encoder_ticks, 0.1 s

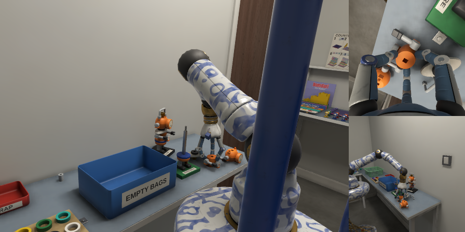R joints -9 61 -49 84 42 61 -66, 528 -206 838, -13 -5 -99, 94 30 -14, 42, tips 0 -30 146, 24 14 146, -25 14 146. Torso joints 538. Base. Camera -282 422 1305, 85 -45 -28, -46 -89 6
1950,2745,1493,3009,2525,2739,1294,42,0,-30,146,24,14,146,-25,14,146,538,0,0,2048

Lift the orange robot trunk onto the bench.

1950,2746,1494,3009,2525,2737,1294,45,0,-31,146,26,15,146,-27,15,146,538,0,0,2048
